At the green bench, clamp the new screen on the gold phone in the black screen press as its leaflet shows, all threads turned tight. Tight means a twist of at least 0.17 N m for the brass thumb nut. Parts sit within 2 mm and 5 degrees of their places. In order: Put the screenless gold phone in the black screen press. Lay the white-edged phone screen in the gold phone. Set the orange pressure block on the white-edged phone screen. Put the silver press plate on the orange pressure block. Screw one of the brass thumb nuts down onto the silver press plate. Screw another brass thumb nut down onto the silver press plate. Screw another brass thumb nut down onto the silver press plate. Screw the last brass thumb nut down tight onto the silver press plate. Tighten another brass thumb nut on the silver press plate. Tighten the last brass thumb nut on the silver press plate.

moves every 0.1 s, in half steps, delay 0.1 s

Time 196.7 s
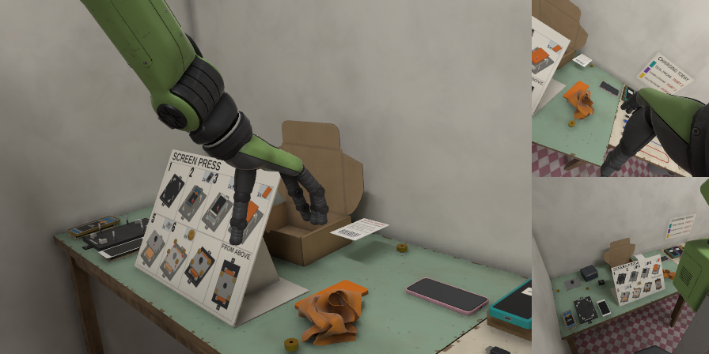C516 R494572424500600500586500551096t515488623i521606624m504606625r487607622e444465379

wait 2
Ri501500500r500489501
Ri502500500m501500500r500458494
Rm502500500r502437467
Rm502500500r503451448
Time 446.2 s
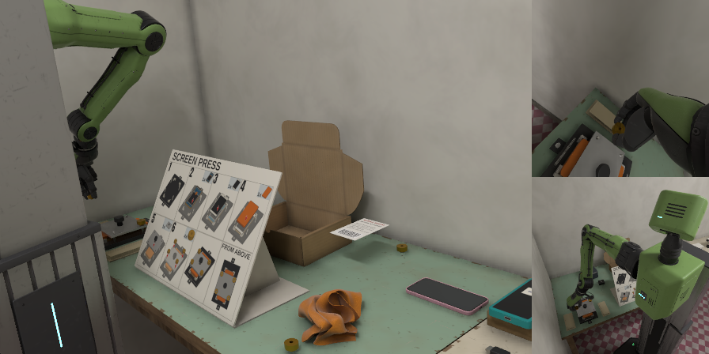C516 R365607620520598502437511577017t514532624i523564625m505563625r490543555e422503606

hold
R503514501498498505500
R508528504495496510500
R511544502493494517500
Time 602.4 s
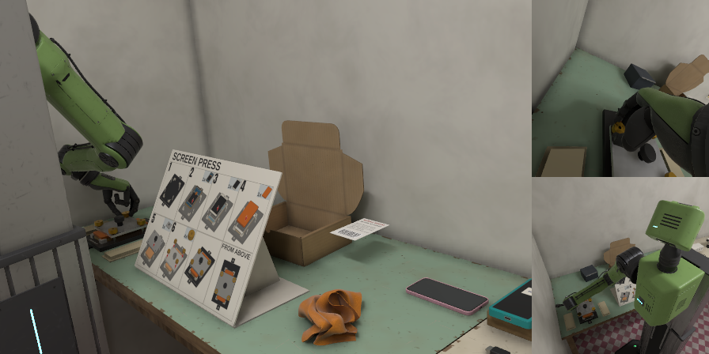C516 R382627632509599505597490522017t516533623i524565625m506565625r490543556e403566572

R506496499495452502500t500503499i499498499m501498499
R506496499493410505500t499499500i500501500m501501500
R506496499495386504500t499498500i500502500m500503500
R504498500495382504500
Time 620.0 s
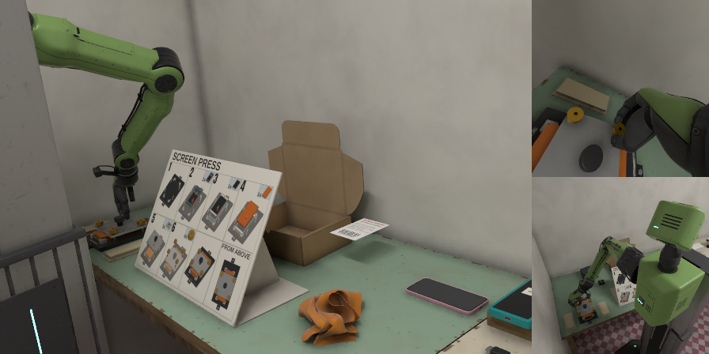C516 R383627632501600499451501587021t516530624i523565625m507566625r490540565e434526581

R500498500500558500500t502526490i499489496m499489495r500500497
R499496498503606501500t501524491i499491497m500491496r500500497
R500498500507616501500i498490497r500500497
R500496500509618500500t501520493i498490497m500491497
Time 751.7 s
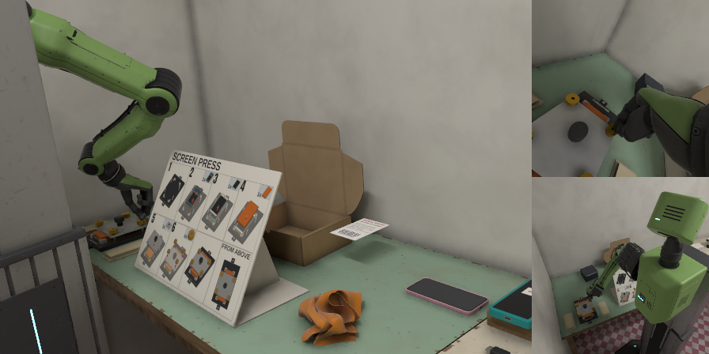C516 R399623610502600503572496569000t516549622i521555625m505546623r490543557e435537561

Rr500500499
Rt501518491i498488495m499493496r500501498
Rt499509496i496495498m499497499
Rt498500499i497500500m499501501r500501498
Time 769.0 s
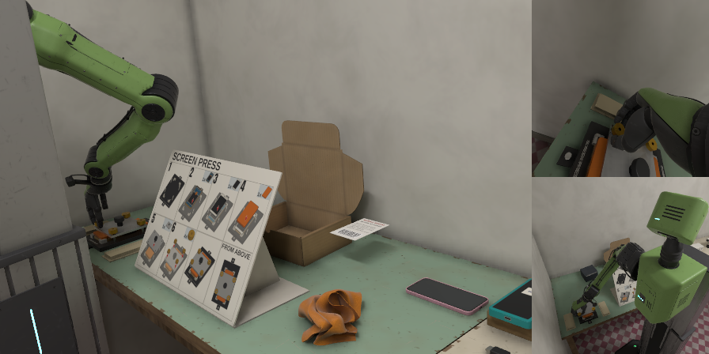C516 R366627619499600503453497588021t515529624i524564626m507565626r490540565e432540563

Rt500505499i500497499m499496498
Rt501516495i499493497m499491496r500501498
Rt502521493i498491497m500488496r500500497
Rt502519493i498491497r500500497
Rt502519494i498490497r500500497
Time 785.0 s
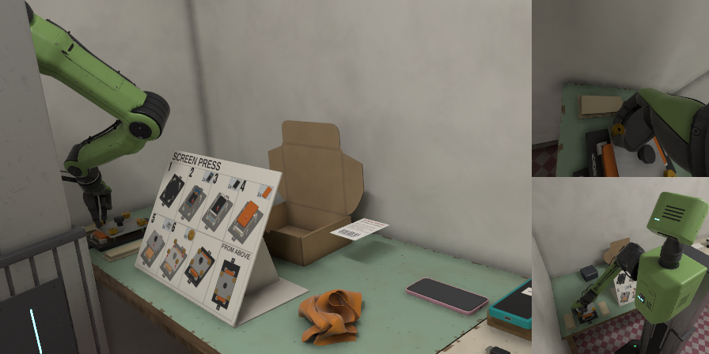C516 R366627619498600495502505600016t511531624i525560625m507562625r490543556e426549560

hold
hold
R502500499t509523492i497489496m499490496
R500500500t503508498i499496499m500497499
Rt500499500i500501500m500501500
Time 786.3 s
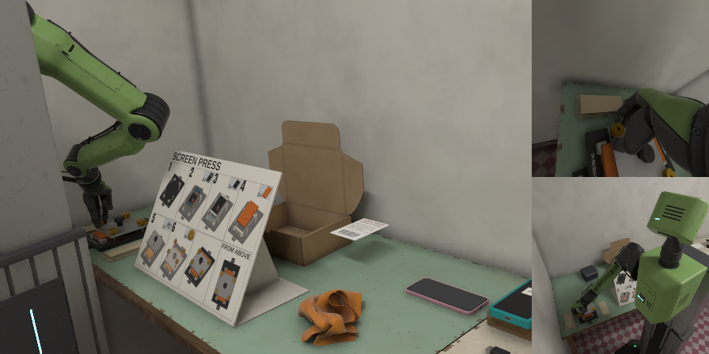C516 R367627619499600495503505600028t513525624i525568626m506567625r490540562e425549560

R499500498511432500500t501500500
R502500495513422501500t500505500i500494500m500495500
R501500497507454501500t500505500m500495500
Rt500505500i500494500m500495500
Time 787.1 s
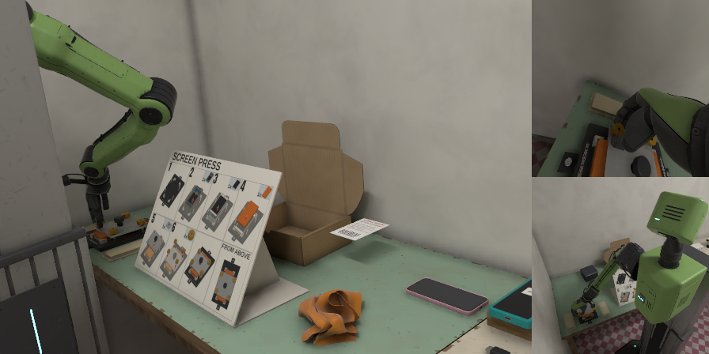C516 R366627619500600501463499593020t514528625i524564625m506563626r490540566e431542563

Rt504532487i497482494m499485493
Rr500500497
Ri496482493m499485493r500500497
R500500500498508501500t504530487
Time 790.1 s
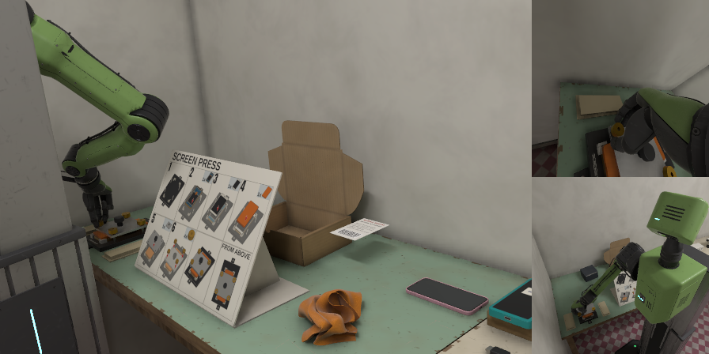C516 R366627619499600495500505600028t514526624i524568626m507568625r490540565e426549560

R498500496509444500500t500505500i500494500m500496500
R499500498505470502500
Ri500494499m500495500
R500500500500500500500i500498499m500495500
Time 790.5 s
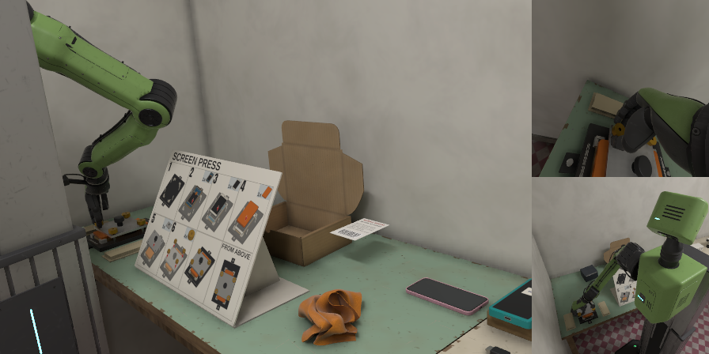C516 R366627619500600501463499593021t515529624i524564626m507565625r490540566e431542562

Rt501506499i499496499m500498499
Rt502518494i498490497m499493496r500500498
Rt503529489i498485495m499488494r500500497
Rt504530487i498483494m499486494
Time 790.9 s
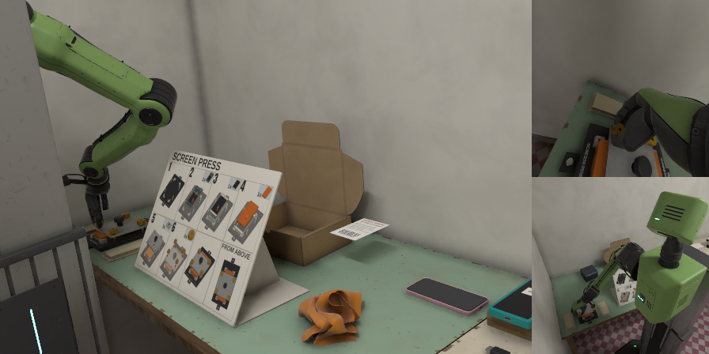C516 R366627619500600501463499593017t515531624i524562625m506564625r490540565e431542562

Rt503530487i497483494r500500497
Rm500486494r500500497
R500500500498508501500
R501500502496522500500t504530487r500501497
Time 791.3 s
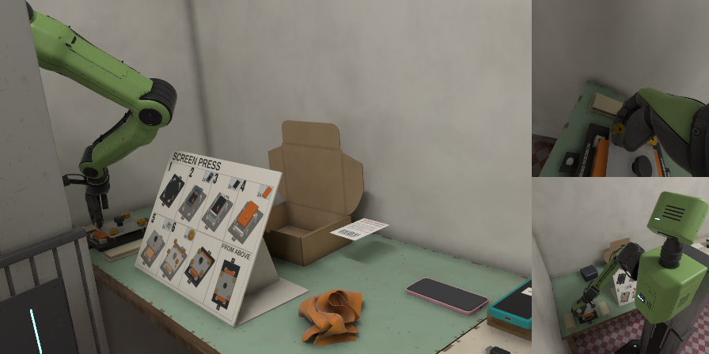C516 R366627619500600501463499593016t514532624i524561625m506563624r490541561e431542562

R501500502495532498500
R503500503495536498500
R505500502494536501500t507530487r500501498
R507500501494536501500
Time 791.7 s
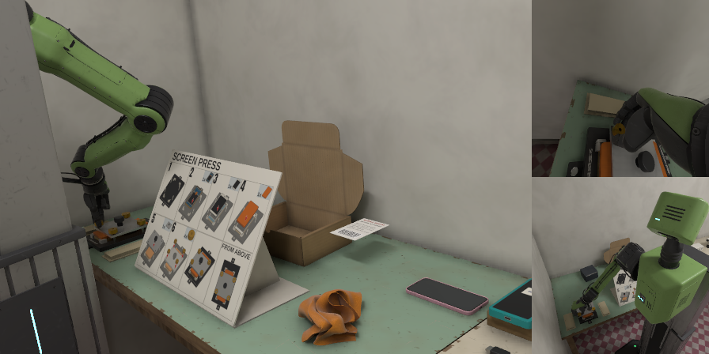C516 R366627619500600497484503599016t511531624i524560625m507563625r490542558e428546561

R509500500495536498500
R509500500495538498500t511531487r500501499
R509500500495532498500
hold
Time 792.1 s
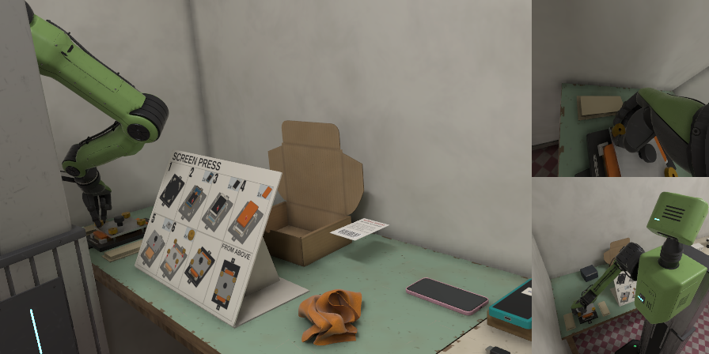C516 R366627619498600494509506599015t509532624i524561625m507562624r490543556e425550560

R504500498t512531486i497483493m499489495
hold
hold
R499500498t505516495i497490497m499495498
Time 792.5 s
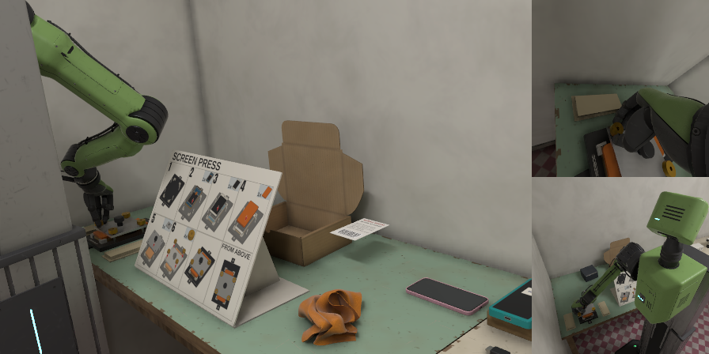C516 R367627619498600494513507599014t512532624i526562626m507559623r490543556e424551560

R496500500t499499500i499499500m500501500
Rt499498500i499501500m501502500
R497500499t500497500i499502500m501503500
Rt500497500i499503500m500504500
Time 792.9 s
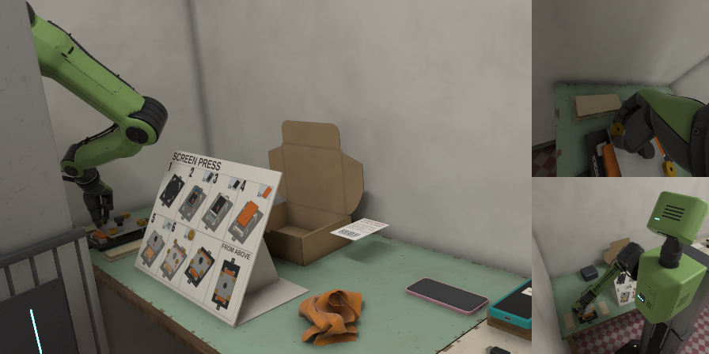C516 R367627619499600494513507599020t511528624i525564626m507562623r490543556e424551560

Rt501496500i499505500m500506501r500499502
Rt502497500m500506501r500498506
Rt503499500i500502499m500502501r500497507
R500500500500496500500m499501501r500498506
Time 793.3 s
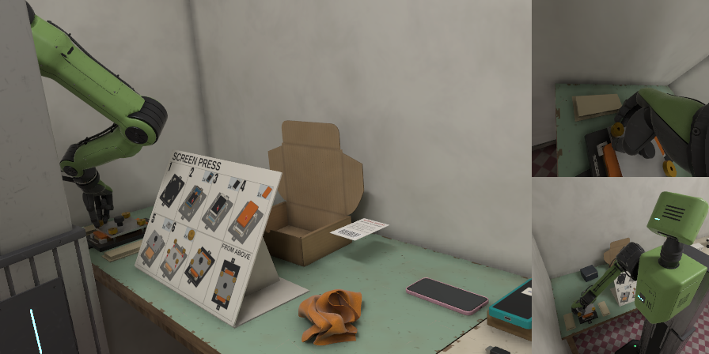C516 R367627619498600493513507599028t512525624i524568626m507568624r490541560e423551559

R497500499504472500500r500499504
R497500499507446501500
R499500498511430500500t501500501
R500500496511432500500t501503500i499497500m500497500
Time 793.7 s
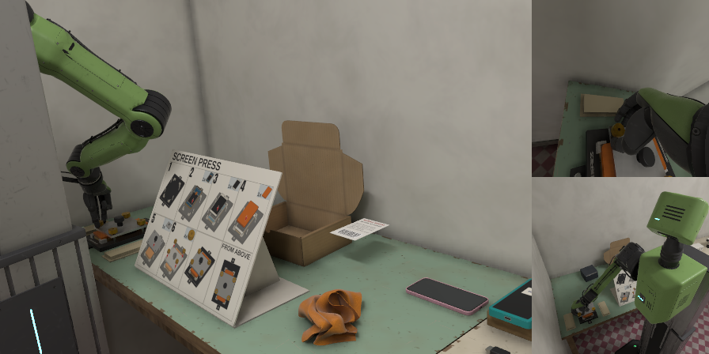C516 R366627619500600497488503599028t514525624i524568625m506568625r490540565e426548560

R498500496507456501500t501504500m500495500r500500501
Rt500505500i500496500
R500500500t500504500i500497500m500495500
Rt500504500i500496500m501500500
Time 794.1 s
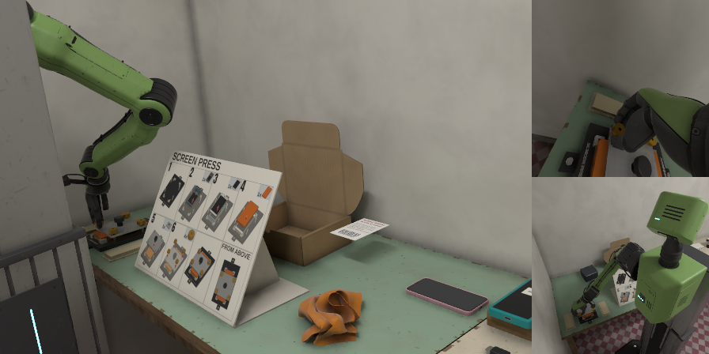C516 R366627619500600501462499593021t515529624i524565625m506564625r490540566e431542562

Rt500499500m500501500
Rt501511497i499496499m500494497r500501499
Rt502522492i498491497m499487495r500500497
Rt502523492i498490497
Rr500500497
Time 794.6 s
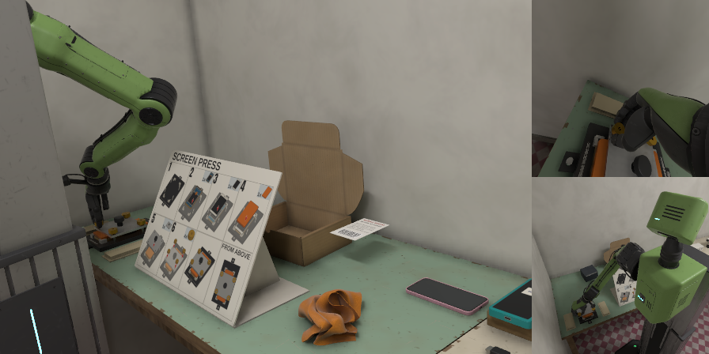C516 R366627619500600501463499593017t515531624i524563625m506563625r490540564e431542562

R500500500500502500500i499490497r500500497
R498500501497514499500r500500497
R499500503496528500500r500500497
R499500503494536501500
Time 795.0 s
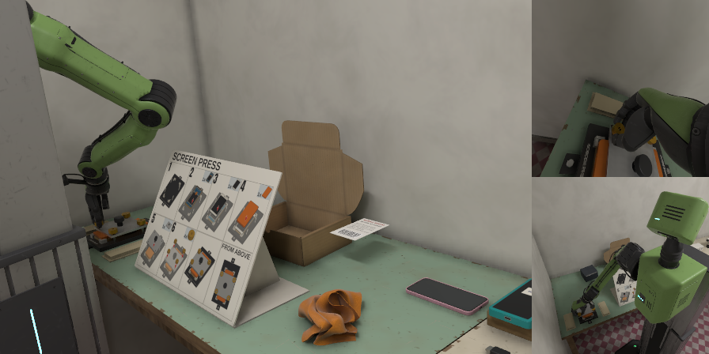C516 R366627619500600500469500595016t514531624i524562625m506563625r490540561e430543562

R498500501494536501500t504523491m500488495r500501497
R499500503495536498500t506527490i497490496m500486494
R499500503496536500500t507529488i497488495m499484493r500501498
R501500502496536500500t508531487r500501499
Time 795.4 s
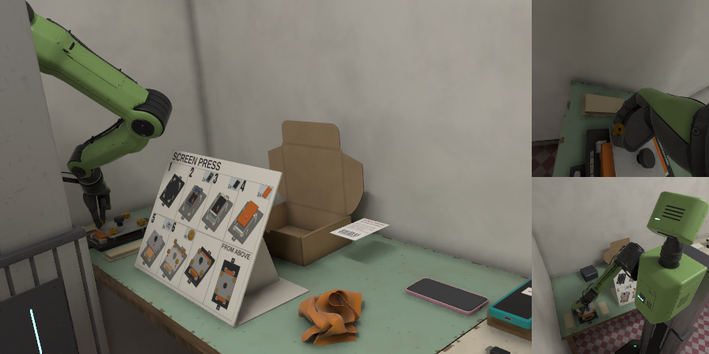C516 R366627619500600496494504600016t512531624i524561625m507563625r490541557e427547560

R500500500496534500500r500501499
R500500500497524499500t510532486r500501499
hold
R500500500500502500500
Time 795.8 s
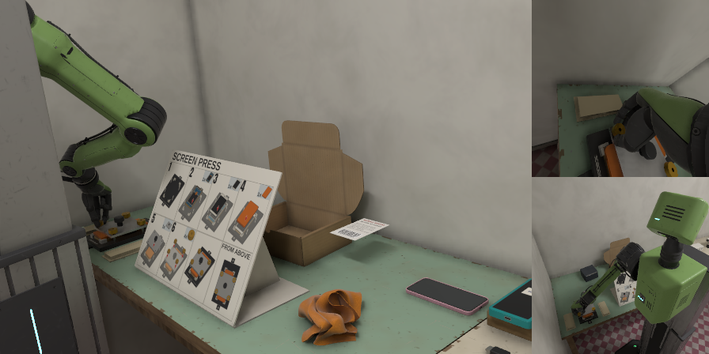C516 R366627619498600493513507599015t511531624i524561624m505562625r490542556e423552559

hold
Rt508524491i498491497m501489495
Rt503508498i499497499m500496499
R503500501t500499500i500501500m500501500
Rt500498500i500502500m499502500
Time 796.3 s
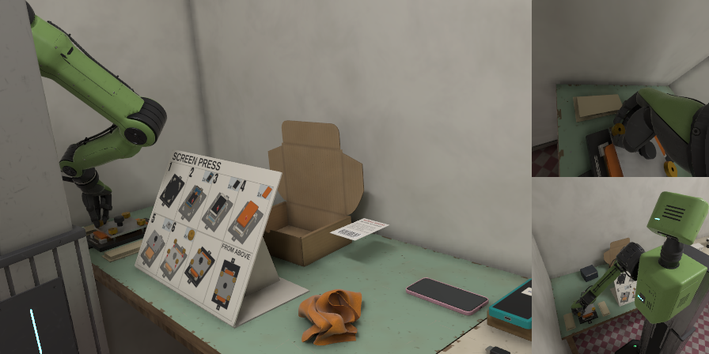C516 R366627619498600493513507599017t511530624i524562624m505562625r490543556e423552559

Rt500498500i500503500m500504500
R499500498t500498499i500504500m500504500
Rt500498499m500503500
Ri500499500
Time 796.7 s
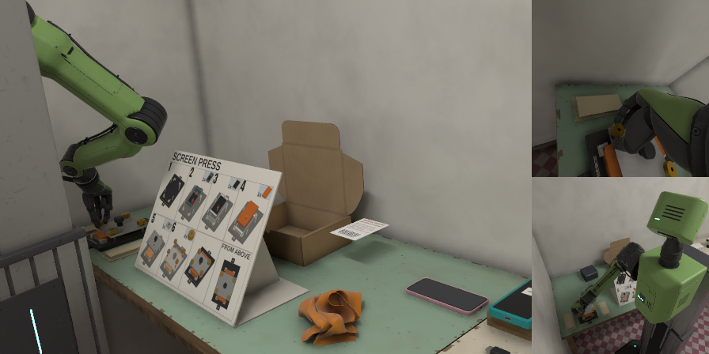C516 R366627619498600494513507599025t511526623i524567625m505566625r490543556e423551559

Rt500499500i500498500
R500498500t501497500i500501500m500502500r500499502
R499484498502500499500t502498501i500503501m501503501r500499505
R503466501504500498500t503499501i499503501r500498506
R513458510508502499500i499502500m501501500r500498506
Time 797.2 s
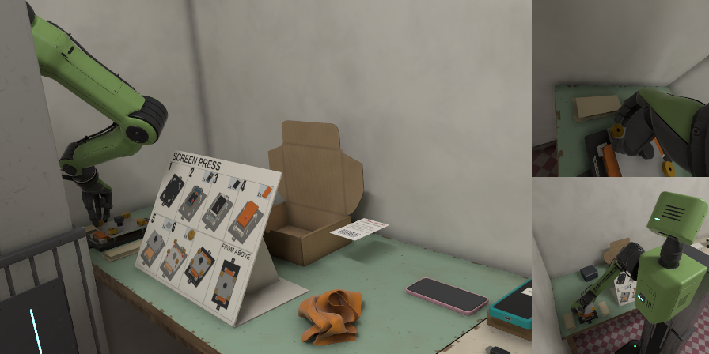C516 R366624619499600495513505599030t513524624i524568625m505569626r490541560e425549561

R529460520510506498500t502500500r500499505
R545474533510508498500t501500500i500501500
R554490542508510499500
R560506546508510499500r500500501
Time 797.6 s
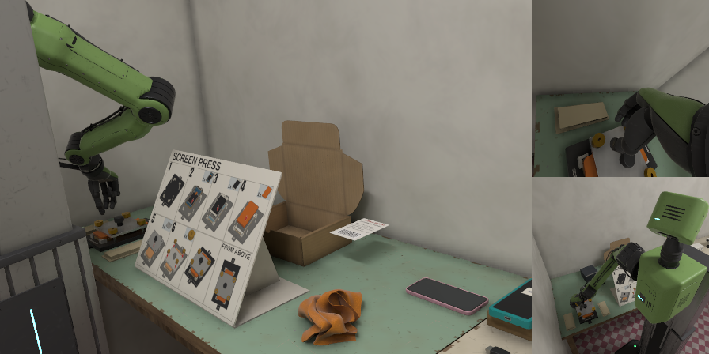C516 R373619624500600500517500599030t514524624i524569625m506569625r490540565e429541567

R554512542506508499500
R534520528502506499500
R515528513
R503528503497502499500
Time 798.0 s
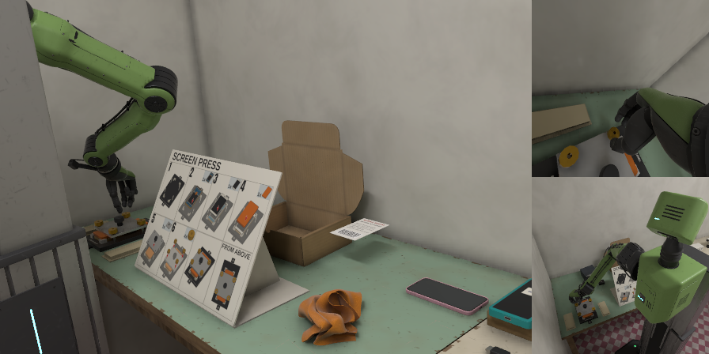C516 R382622631500600503523497597031t514524624i524569625m506569625r490540566e431536571

R498522501497500499500
R498518501
R501514502498500501500t501504500i500496500m500496500
R500506500t501505500i500495500
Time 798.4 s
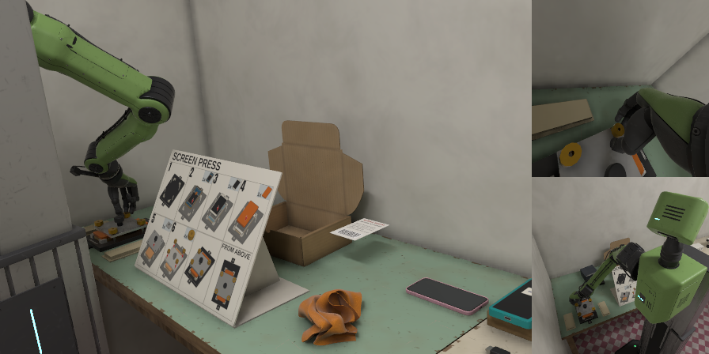C516 R382627631501600501523499597030t515524624i524569625m506569625r490540566e429541568

R500502500i500495500m500495500
Rt500504500i500496500m500496500
Rt500503499i500498499m500499499
Rt501512497i499494498m500495498r500501498
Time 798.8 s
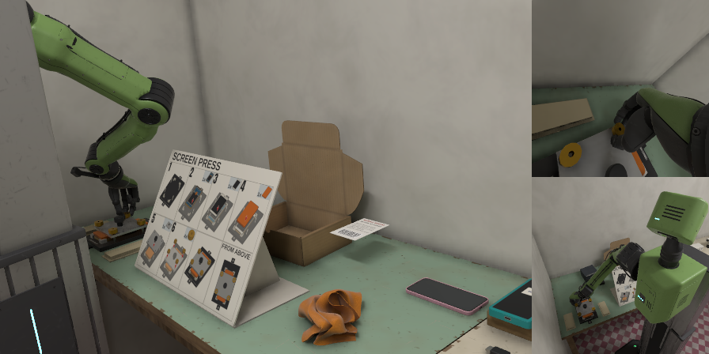C516 R383627632500600501523499597021t515529624i524564626m506565626r490540566e428542568

Rt502520493i498490497m500490496r500500497
Rt502520493i498490497m500490496r500500497
Rt502521493i498489497m500489496r500500497
Rt500513496i499493498m500492497r500500497
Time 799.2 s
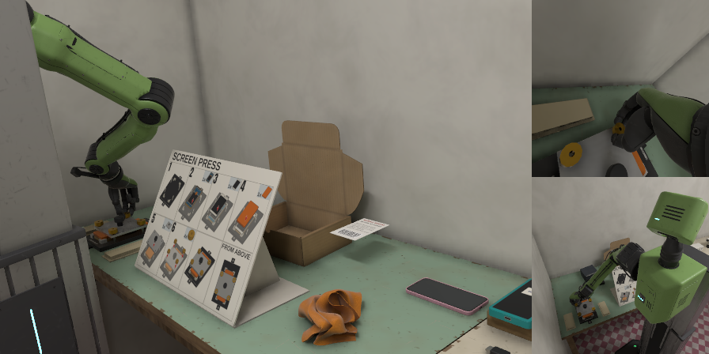C516 R382627632500600501523499597017t516532624i523563625m506564625r490540563e428542568

Rt500512497m500493498r500500497
Rt500511497i499494498m500494498r500501497
Rt500510497i499495498r500501497
Rt500510497i499495499
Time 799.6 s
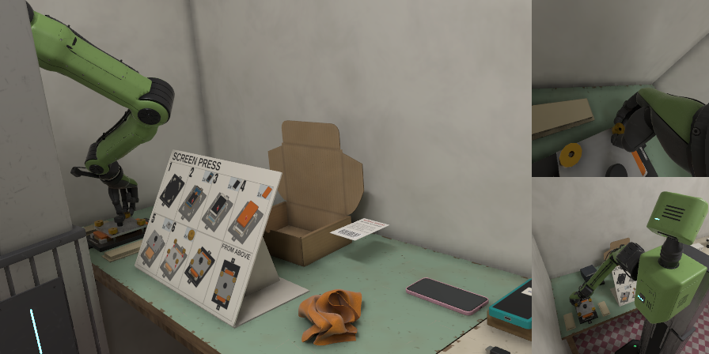C516 R382627632500600501523499597018t516531624i524563625m506564625r490541559e428542568

Rt500507498i500496499m500496498
Rt500503500i500498500m500498500
Rt500499500i500501500m500501500r500500501
Rt500498500i499502500m500502500
Rt500497500i499503500m500503500
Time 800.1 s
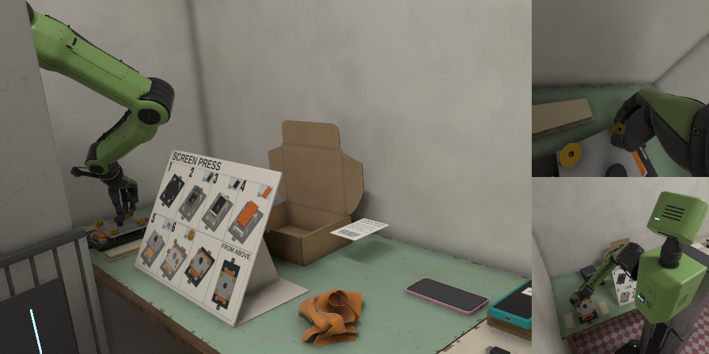C516 R383627632500600501523499597020t516530624i524564626m506565626r490541558e429542568

hold
hold
Rt500499500i500501500r500499503
Rt500499500
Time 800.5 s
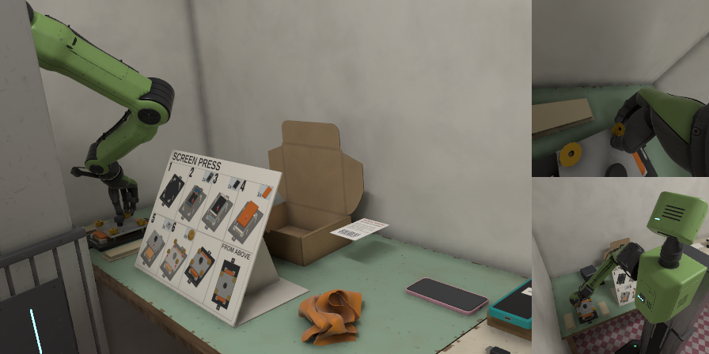C516 R383627632500600501523499597025t516527624i523567626m506568625r490541558e429542568

hold
R498500501t500503500i501496500m500496500r500500505
Rt500505500i501495500m500495500r500500505
R498500501i500494500m500494500
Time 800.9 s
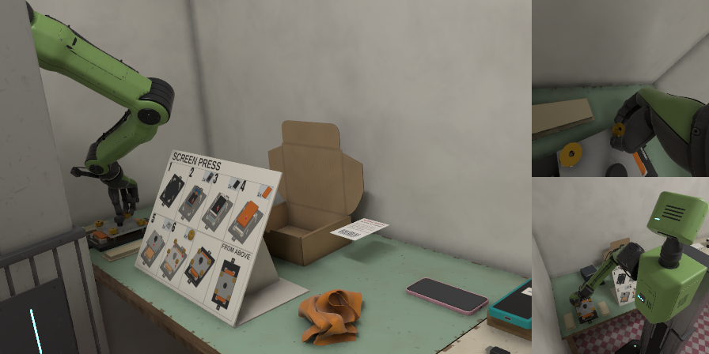C516 R382627632500600501523499597023t515528624i524565626m506566626r490540564e428542568

Rt500504500m500500499
Rt500504499i499497499m500496498
Rt501516495i499492497m499491496r500500498
Rt503525490i498487495m499485494r500500497
Rt503527488i498485494m499484493r500500497
Rt502520493i498489496m500488495r500500497
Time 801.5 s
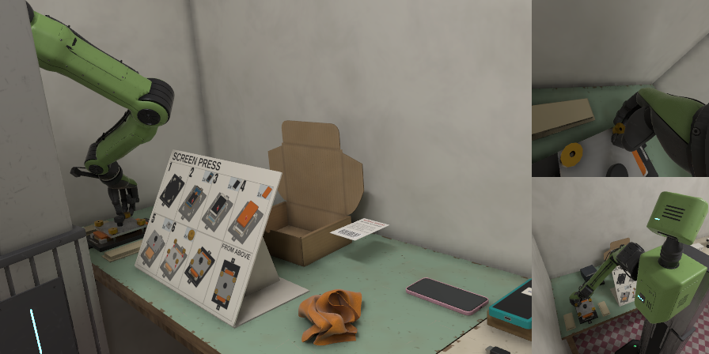C516 R382628632500600501523499597016t516532624i524561625m506564625r490540564e428542568

R500498500t501517494i498491497m500489496r500500497
Rr500500497
R500498500500512500500r500501497
R502498499500526500500
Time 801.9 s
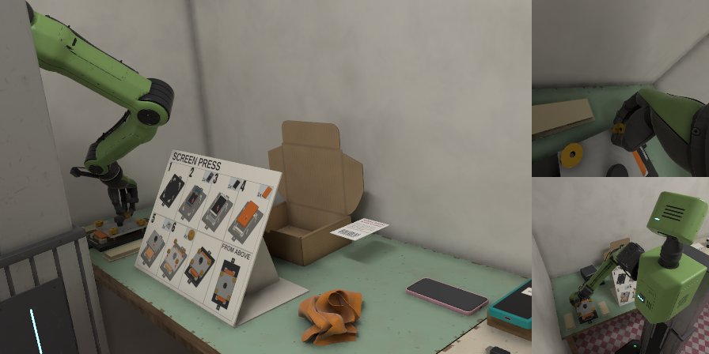C516 R382627632500600501523499597016t516532624i524561625m506564625r490540560e428542568

R502498499500536500500t500518494r500501497
R504500498500536500500t501520493m500488495
R505500496500536500500t503523492i498490497m500486494r500501498
R507498495500536500500t504525490i498489496m499485493
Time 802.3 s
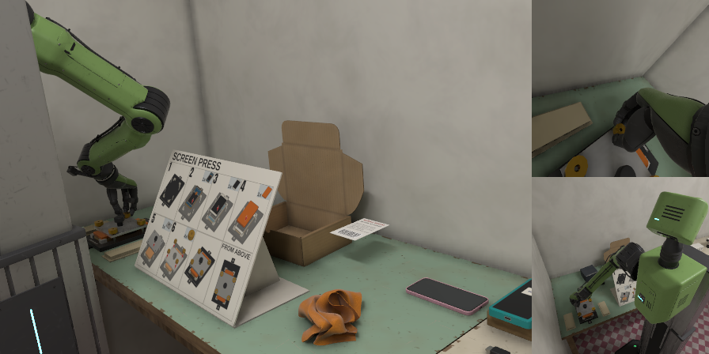C516 R382627632500600502543498590016t514532624i524560625m506565626r490542557e425547567

R507498495501538497500t504526489m499484492r500501499
R507500495501536497500
R506500493499524498500i496488495m499485493
R506500493499512498500
